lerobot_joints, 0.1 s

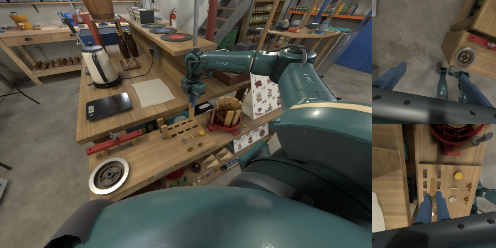R joints 95 61 -100 91 -88 85 -68, 486 -359 180, 0 0 -100, -99 -15 0, 11. L joints 132 49 -115 80 -65 103 -152, 482 332 408, 0 0 -100, 0 -100 0, 110. Torso joints 368. Base. Head -35 46. Camera 95 -47 557, 56 -40 -72, -58 -82 0
{"right_j1.pos": 95.2, "right_j2.pos": 61.2, "right_j3.pos": -99.8, "right_j4.pos": 91.5, "right_j5.pos": -87.8, "right_j6.pos": 84.5, "right_j7.pos": -68.5, "right_grip.pos": 10, "left_j1.pos": 132.2, "left_j2.pos": 49.1, "left_j3.pos": -115.1, "left_j4.pos": 80.0, "left_j5.pos": -65.2, "left_j6.pos": 102.7, "left_j7.pos": -152.2, "left_grip.pos": 100, "t1.pos": 368.0, "forward.pos": 0.0, "left.pos": 0.0, "turn_left.pos": 0.0, "pan.pos": -35.2, "tilt.pos": 46.3}

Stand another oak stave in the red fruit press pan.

{"right_j1.pos": 94.9, "right_j2.pos": 67.7, "right_j3.pos": -99.2, "right_j4.pos": 89.7, "right_j5.pos": -88.2, "right_j6.pos": 85.1, "right_j7.pos": -83.8, "right_grip.pos": 0, "left_j1.pos": 132.2, "left_j2.pos": 49.1, "left_j3.pos": -115.1, "left_j4.pos": 80.0, "left_j5.pos": -65.2, "left_j6.pos": 102.7, "left_j7.pos": -152.2, "left_grip.pos": 100, "t1.pos": 368.0, "forward.pos": -0.3, "left.pos": -0.2, "turn_left.pos": 0.0, "pan.pos": -35.2, "tilt.pos": 46.3}
